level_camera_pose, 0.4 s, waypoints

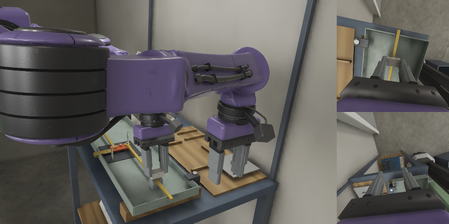R 135 309 470, 0 100 0, -87 0 -49, 51. L -13 396 603, 10 98 -19, -87 0 -49, 35. Base. Camera 483, 2 36 93, 100 -5 0
R534577368500600500413500451051 L497599401510598481413500451035 B500500500

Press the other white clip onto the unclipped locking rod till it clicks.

R534577367500600500413500451051 L497603401510598481413500451025 B499500500
